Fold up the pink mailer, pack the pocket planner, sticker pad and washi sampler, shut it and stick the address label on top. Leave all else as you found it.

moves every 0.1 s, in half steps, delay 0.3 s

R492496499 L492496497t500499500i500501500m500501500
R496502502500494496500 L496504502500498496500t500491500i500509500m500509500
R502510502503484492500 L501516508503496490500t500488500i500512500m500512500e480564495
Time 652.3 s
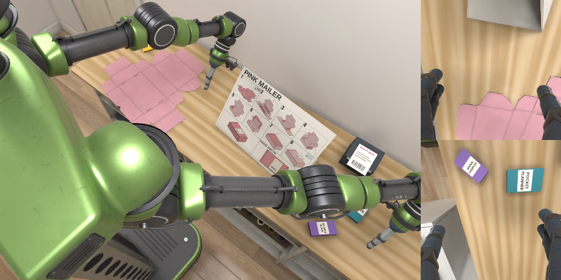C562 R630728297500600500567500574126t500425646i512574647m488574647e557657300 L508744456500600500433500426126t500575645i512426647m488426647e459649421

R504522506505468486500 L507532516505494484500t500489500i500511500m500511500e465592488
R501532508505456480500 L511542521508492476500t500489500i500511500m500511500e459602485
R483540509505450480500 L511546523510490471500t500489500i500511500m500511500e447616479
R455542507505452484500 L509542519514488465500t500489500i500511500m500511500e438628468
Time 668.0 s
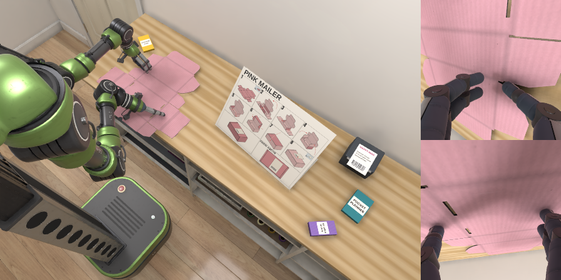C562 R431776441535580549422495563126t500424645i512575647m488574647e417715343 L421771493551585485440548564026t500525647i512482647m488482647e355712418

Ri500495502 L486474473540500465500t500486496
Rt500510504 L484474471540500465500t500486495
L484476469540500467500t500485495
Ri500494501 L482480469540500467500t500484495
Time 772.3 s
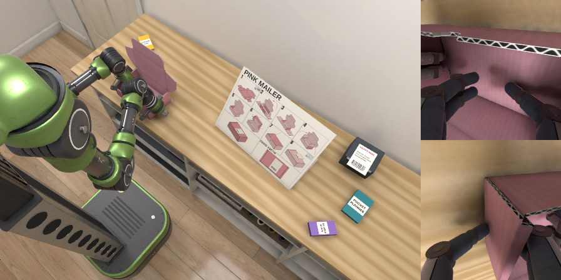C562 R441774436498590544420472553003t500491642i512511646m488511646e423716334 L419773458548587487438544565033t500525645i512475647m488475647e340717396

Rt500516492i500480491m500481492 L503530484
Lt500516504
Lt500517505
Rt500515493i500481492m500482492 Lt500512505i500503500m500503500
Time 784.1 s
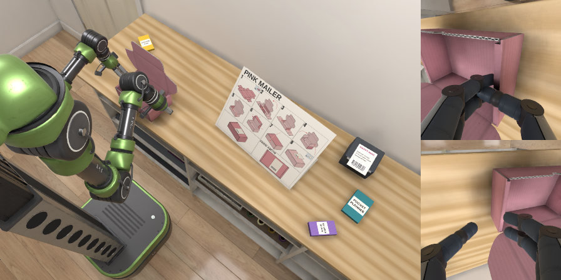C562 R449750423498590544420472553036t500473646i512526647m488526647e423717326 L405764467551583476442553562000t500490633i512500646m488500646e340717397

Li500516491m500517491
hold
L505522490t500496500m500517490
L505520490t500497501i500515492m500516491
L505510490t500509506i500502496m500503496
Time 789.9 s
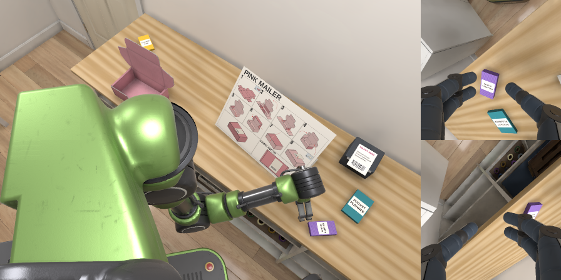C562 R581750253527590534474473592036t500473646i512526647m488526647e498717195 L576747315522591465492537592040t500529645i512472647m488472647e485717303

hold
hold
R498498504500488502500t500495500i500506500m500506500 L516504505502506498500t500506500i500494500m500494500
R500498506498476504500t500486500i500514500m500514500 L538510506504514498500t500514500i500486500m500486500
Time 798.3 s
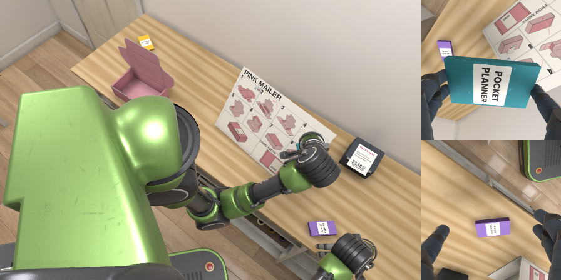C562 R604751286498599515400498496118t500432645i512567647m488567647e525709220 L570704342532593518487485598110t500563647i512436647m488437647e491716304

R494502556 L422652473479466509500
R495502548502498498500 L426642471479470511500
R493500540 L432622472483474511500
R494500536 L442596474487480511500
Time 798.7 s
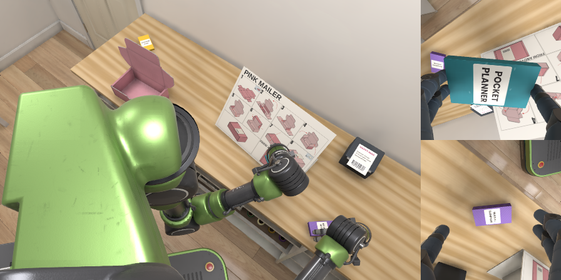C562 R604753298498599515400499496118t500432645i512567647m488567647e528705226 L552728339525595516464494593110t500563647i512436647m488437647e470717301

R494500524 L459562481492486507500
hold
L490510495498498502500
hold
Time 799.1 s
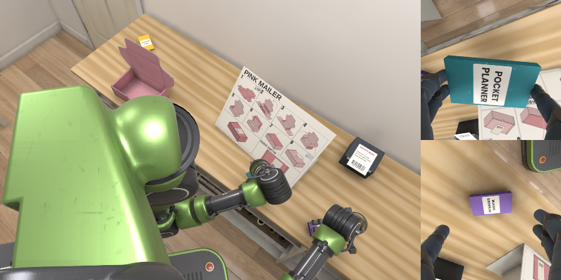C562 R603753304499599516400500495118t500432645i512567647m488567647e529703230 L543744336519598511453499588110t500563647i512436647m488437647e460716299

hold
hold
hold
hold
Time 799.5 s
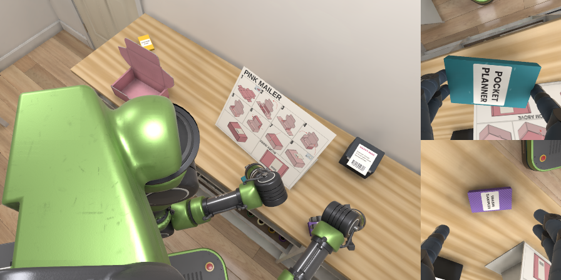C562 R603753305499599516400500495118t500432645i512567647m488567647e529703230 L542747335517598510452500588110t500563647i512436647m488437647e459716298

R498496496 L500496496
hold
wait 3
R498530496
R498564496 Lt500485502i500508502m500517503
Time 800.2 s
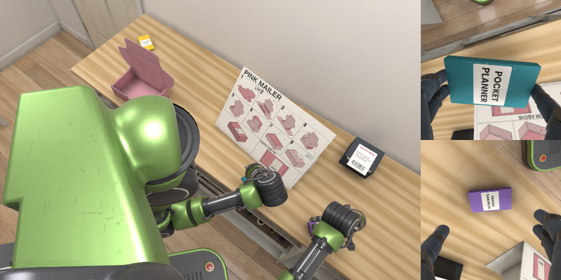C562 R603753305499599516400500495118t500432645i512567647m488567647e529703230 L542746335517598510452500588110t500563647i512436647m488437647e459716298

R498600496
R498614498
R498606498
R496584498
R496552498500498498500
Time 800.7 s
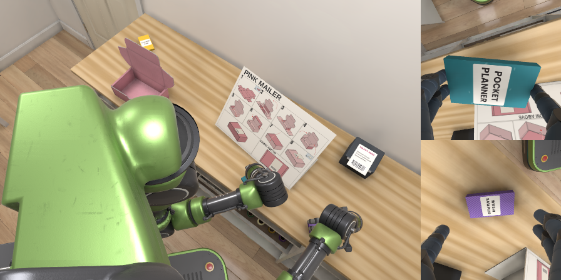C562 R603763304499599516400500495118t500432645i512567647m488567647e529703230 L542746335517598510452500588110t500563647i512436647m488436647e459716298

hold
hold
R498502498500500500500
hold
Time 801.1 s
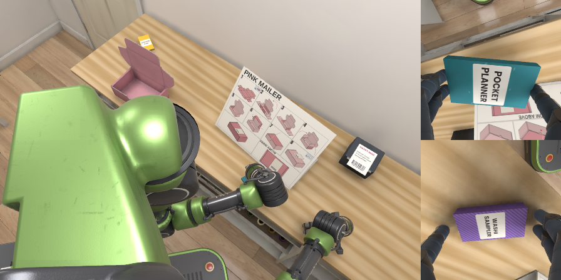C562 R603776304499599515400500495118t500432645i512567647m488567647e530702231 L542746335517598510452500588110t500563647i512436647m488436647e459716298

hold
Ri500501500
Rt500509500i500491500m500492500
Rt500513500i500487500m500488500
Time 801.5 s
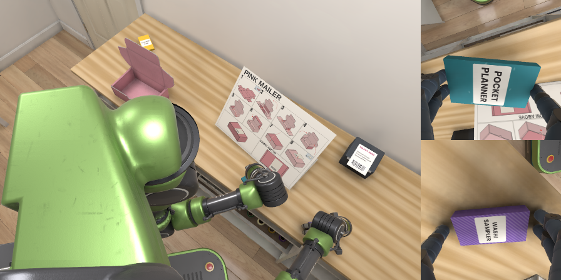C562 R603777305499599515400500495118t500432645i512567646m488567647e530702232 L542746335517598510452500588110t500563647i512436647m488436647e459716298

Rt500512500m500488500
Rt500512500i500486501m500488500
Rt500505500i500487501m500495500
Rt500499500i500492501m500501500
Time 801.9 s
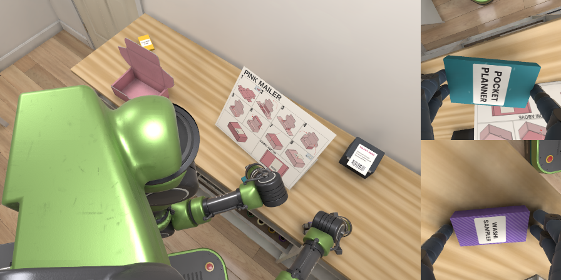C562 R603777305498599515400499495101t500442645i512562646m488558647e530702232 L542746335517598510452500588110t500563647i512436647m488436647e459716298

Rt500499500i500492501
Ri500492501
hold
hold
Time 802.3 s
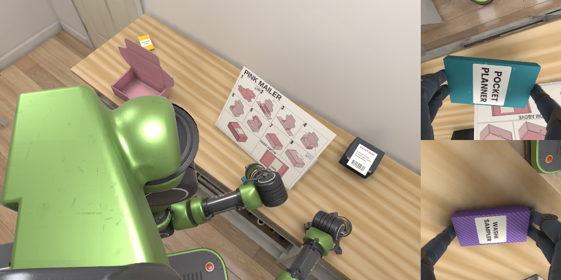C562 R602777305498599515400499495094t500445645i512557646m488556646e530702232 L542746335517598510452500588110t500563647i512436647m488436647e459716298

hold
hold
Ri500497501
Rt500507501i500493502m500495501 Li500508501m500519502
Rt500513501i500488502m500490501
Rt500518500i500483501m500486501
hold
Ri500482501m500485501
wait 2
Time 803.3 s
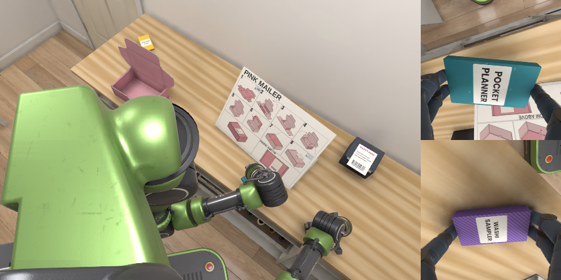C562 R602777305498599515400499495090t500449646i512556646m488555647e530702232 L542746335517598510452500588110t500563646i512436647m488437647e459716298

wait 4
R500494496
R500484496
R500466498
R498444498
R498430498
R498424498
R498436498
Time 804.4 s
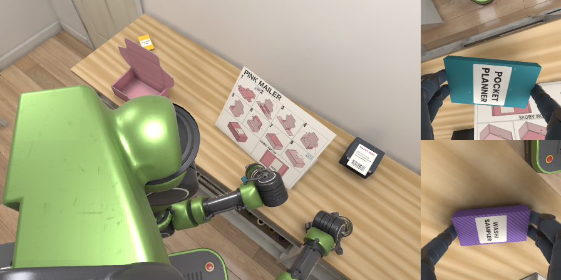C562 R603774304499599515400500495090t500448646i512554646m488554647e529703231 L542746335517598510452500588110t500563646i512436647m488437647e459716298

hold
R498480498
hold
Li500506501
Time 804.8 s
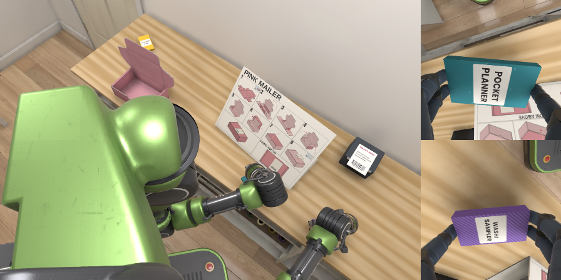C562 R603763304499599515400500495090t500448646i512554646m488554647e528704230 L542746335517598510452500588110t500563646i512436647m488437647e459716298

hold
R500498494500502500500 L500498496
R508496472500512500500 L513498491500502498500
R516492443498524502500 L527500482502504496500
